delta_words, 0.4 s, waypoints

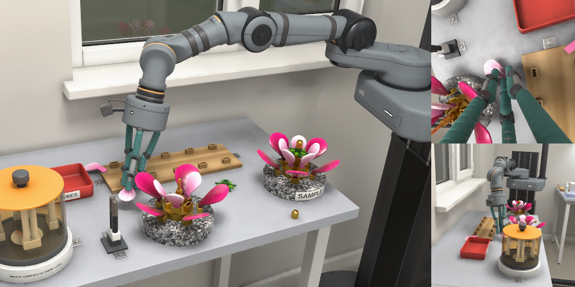R -146 697 1087, -17 94 -29, -83 2 56, 16. Base. Camera 746, 3 47 88, 100 -7 0

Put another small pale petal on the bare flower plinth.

R right 14 up 48 away 34 tipaway 4 ccw 4 tipright 4 close 16
